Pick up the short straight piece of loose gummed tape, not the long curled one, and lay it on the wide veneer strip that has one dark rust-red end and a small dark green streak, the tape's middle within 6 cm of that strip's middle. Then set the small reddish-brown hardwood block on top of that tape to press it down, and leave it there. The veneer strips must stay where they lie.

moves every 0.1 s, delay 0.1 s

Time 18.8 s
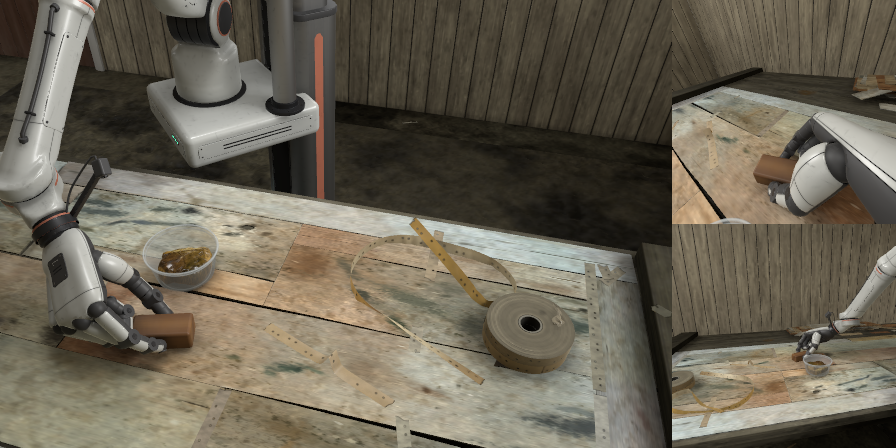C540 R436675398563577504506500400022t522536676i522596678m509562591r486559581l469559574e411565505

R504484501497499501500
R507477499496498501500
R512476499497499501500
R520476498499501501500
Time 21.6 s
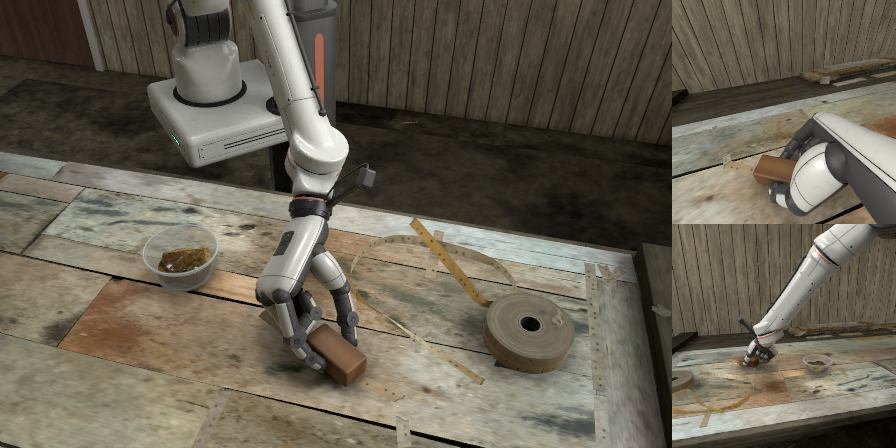C540 R502673387543577454427500432023t522536676i522596678m509564589r486561579l469559572e459561513

hold
hold
hold
R498499501
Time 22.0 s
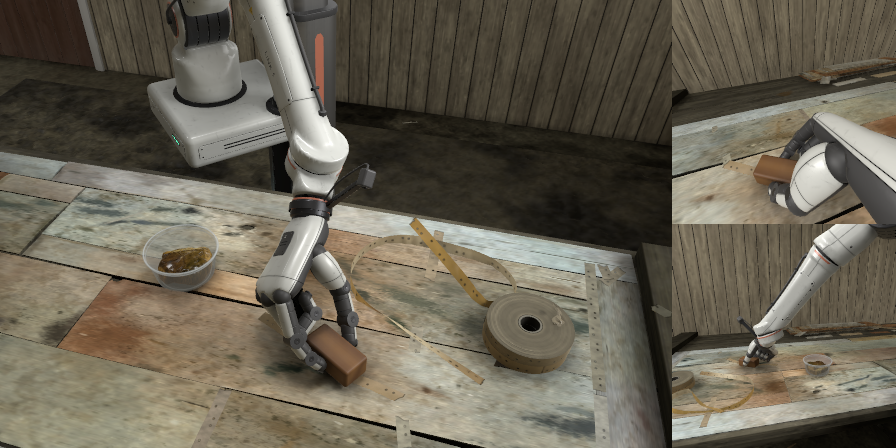C540 R502673387543577454427500431023t522536676i522596678m509564589r486561579l469559572e459561513

hold
hold
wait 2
R499500500
R499502500
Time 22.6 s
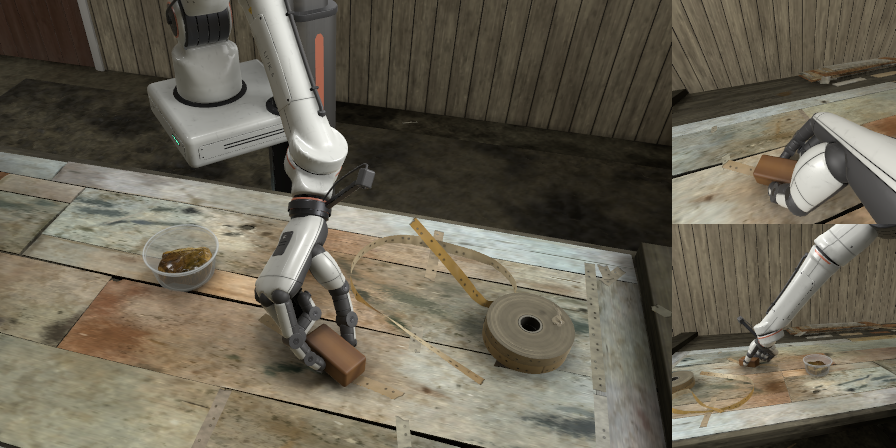C540 R502673387543577454427500431023t522536676i522596678m509564589r486561579l469559572e459561513

R499503501
R500504501
R500504501
R499504501
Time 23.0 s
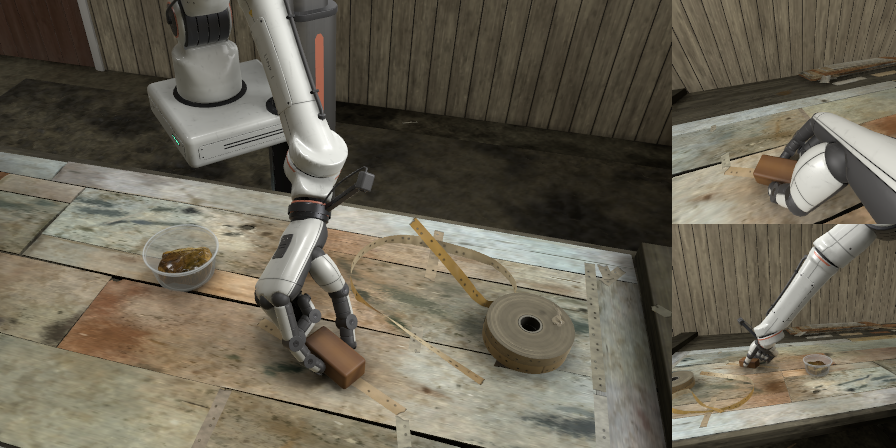C540 R502675387543577454427500431023t522536676i522596678m509564589r486561579l469559572e459562512

R499506501
R500499501
hold
hold
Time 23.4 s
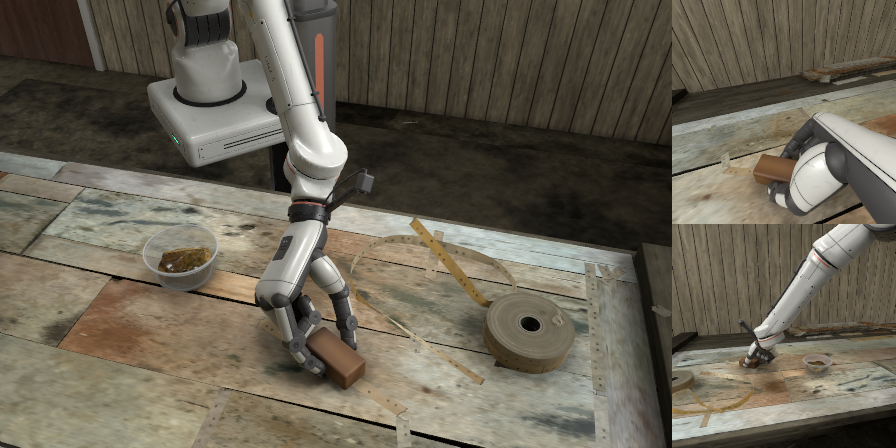C540 R502675387544577453427500431023t523536676i523596678m509564589r486561579l469559572e459562512

R499499500
hold
hold
hold
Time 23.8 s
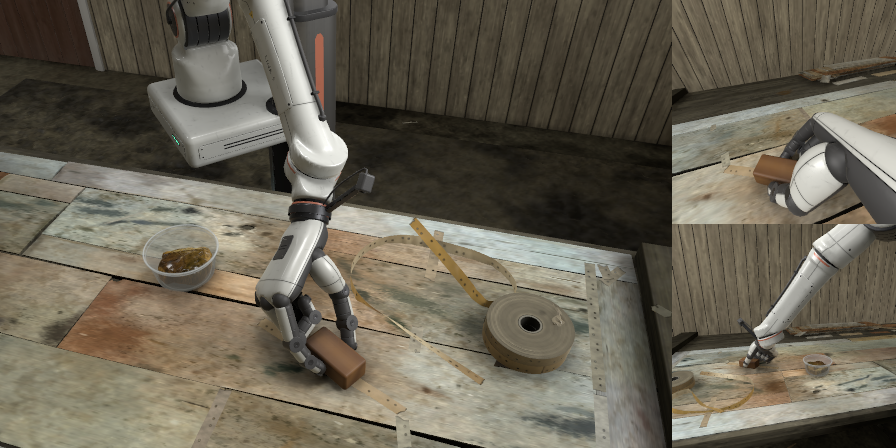C540 R502675387543577454427500431023t523536676i523596678m509564589r486561579l469559572e460562512

Rt501516497i501485496
Rt500505499i500495499
Rt500499500i500501500
Rt500499500i501501500
Rt500499500i500502500
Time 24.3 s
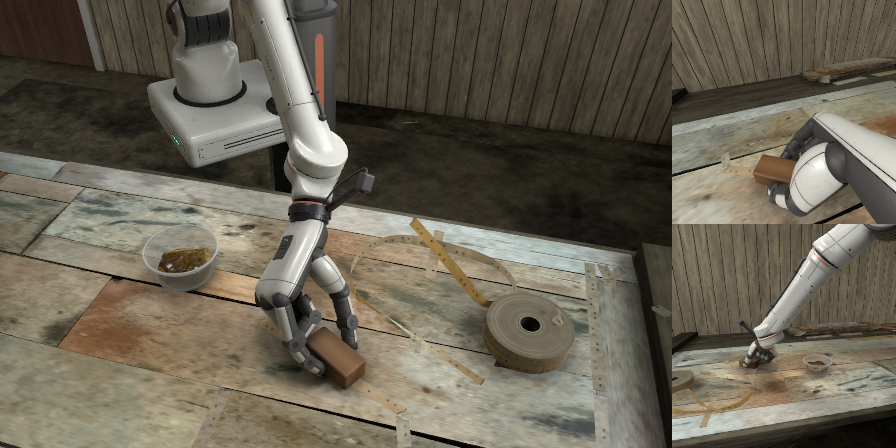C540 R502675387543577454427500431026t522534676i522597678m509564589r486561579l469559572e460562512

Rt500498500i500502500
Rt500495500i500506500m500499503r500499502l500499502
Rt500489500i500511500m500499508r500496504
Rt499485500i499515500m500499508r500498508l501497507
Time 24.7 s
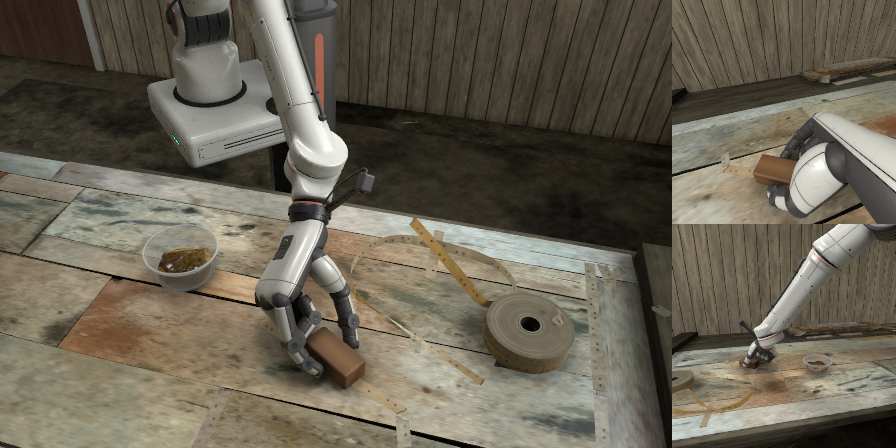C540 R502675387543577454427500432032t522530677i522602678m509564591r486560581l468559573e460562512

Rm500500509r500499506l501499504
Rm500499508r500500504l501498507
Ri500502500m500499507r500500503l501499506
Rr500500503
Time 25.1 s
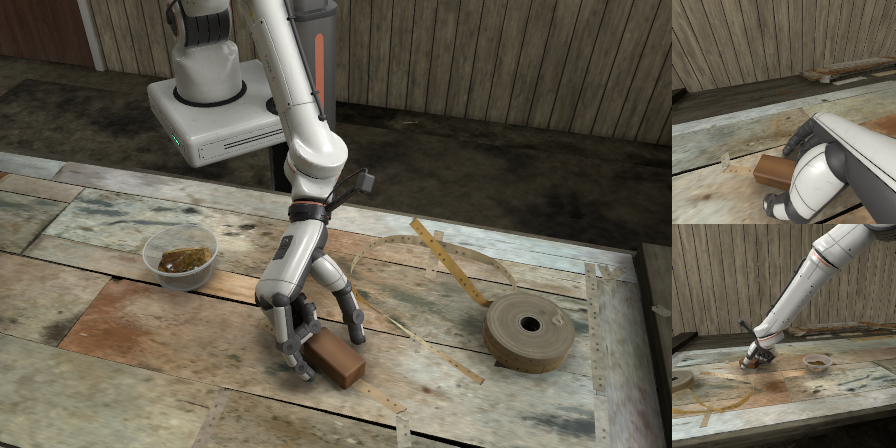C540 R502675387543577454427500431051t521517677i521615678m509562603r486558588l469556580e460562512

Rr500500503
Rr500500503l501500501
R499498501r500500503
R499497501
R499490501
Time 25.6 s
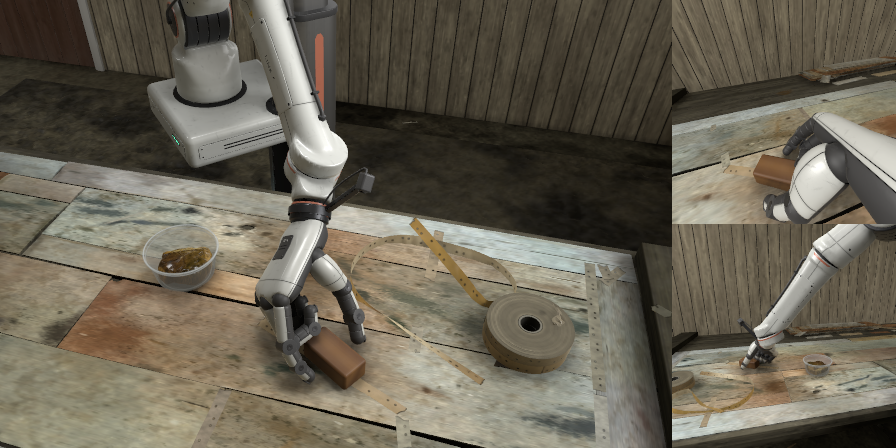C540 R502675387543577454427500431051t521516676i521616678m509562605r486558593l470556584e459562512

R498481502
R495470506
R491463510
R485459516
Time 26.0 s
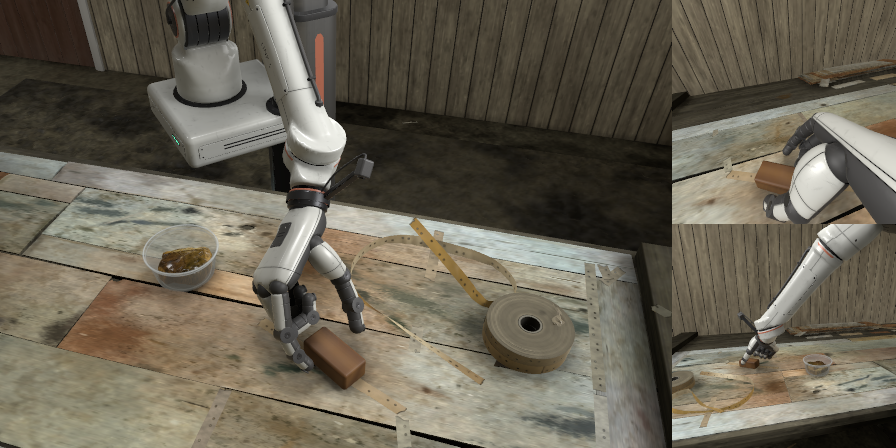C540 R501668388543577453427500432051t521516676i521616678m509562605r486558593l470556584e458558516

R480460521
R477465524
R477472525
R480481522501499501500
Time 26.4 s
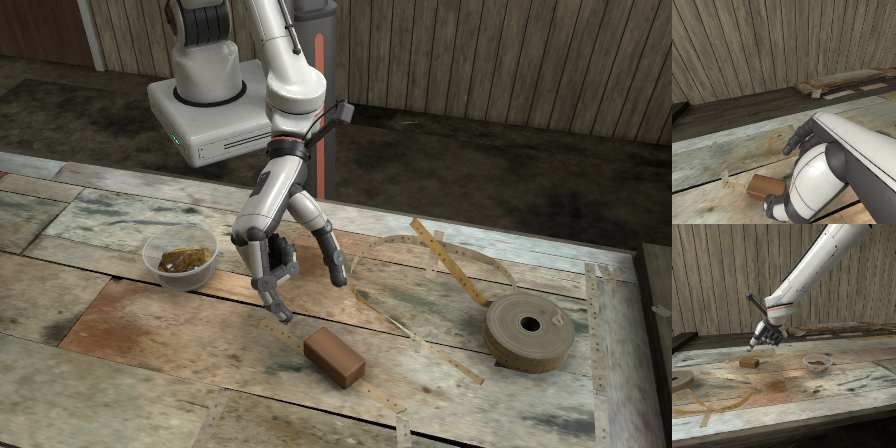C540 R493651396543577453427499432051t521516676i521616678m509562605r486558593l470556584e450547529

R484487517
R491493509
R497498503
hold
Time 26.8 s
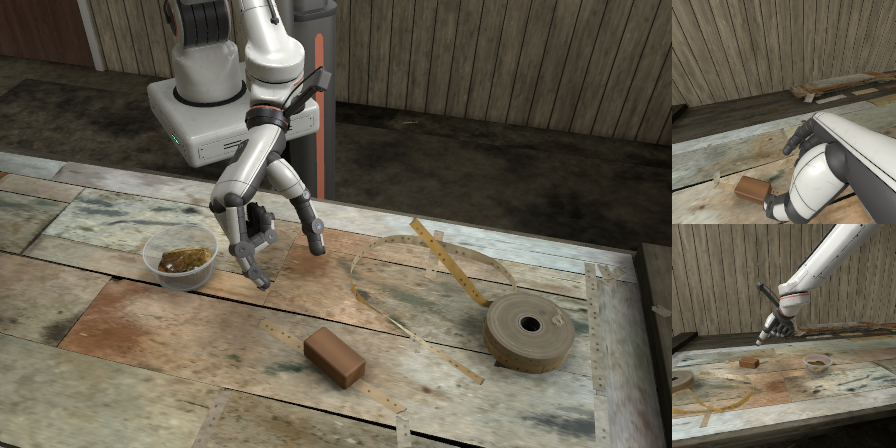C540 R486645403543577454427499431051t521516676i521616678m509562605r486558593l470556584e445541537

hold
hold
hold
hold
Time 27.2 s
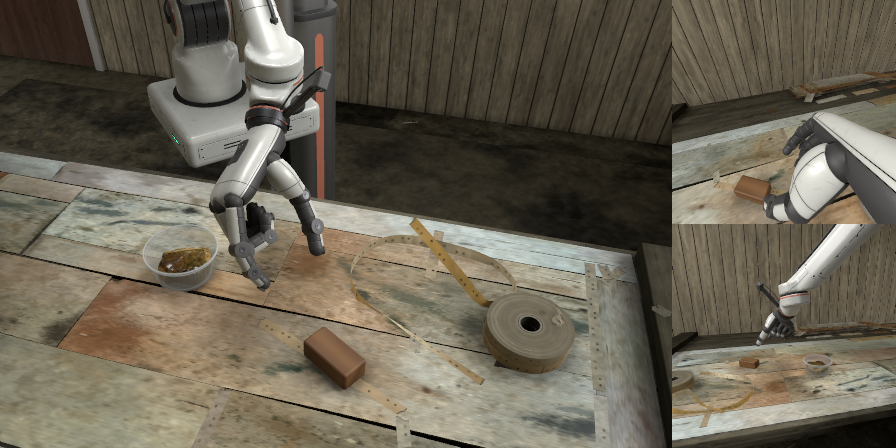C540 R486645403543578454427499431051t521516676i521616678m509562605r486558593l470556584e445541537

hold
hold
hold
hold
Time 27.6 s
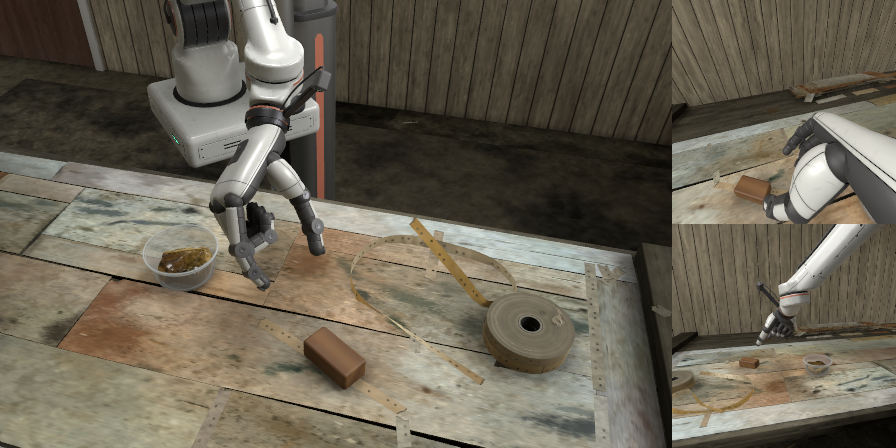C540 R486645403543578454427499431051t521516676i521616678m509562605r486558593l470556584e445541537

done
